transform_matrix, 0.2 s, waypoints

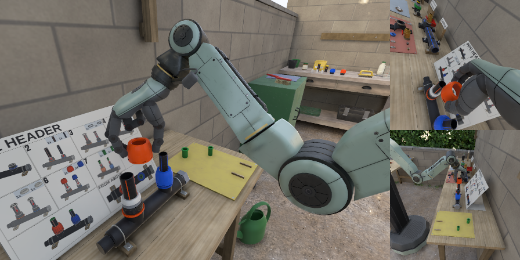R 669 155 230, 0 0 -100, 60 80 0, 52, tips 20 18 148, 31 89 150, 8 89 150, -13 52 67. Base. Camera 287 359 475, 63 -65 -43, -71 -70 2
matrix: -0.803 0.596 0.000 0.669 0.596 0.803 0.001 0.155 0.001 0.000 -1.000 0.230; gripper: 0.052; thumb: 0.020 0.018 0.148; index: 0.031 0.089 0.150; middle: 0.008 0.089 0.150; ring: -0.013 0.052 0.067
base: 0.000 0.000 0.000

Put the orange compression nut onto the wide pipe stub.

matrix: -0.803 0.596 0.000 0.667 0.596 0.803 0.000 0.178 0.000 0.000 -1.000 0.223; gripper: 0.038; thumb: 0.020 0.031 0.147; index: 0.030 0.084 0.149; middle: 0.008 0.082 0.148
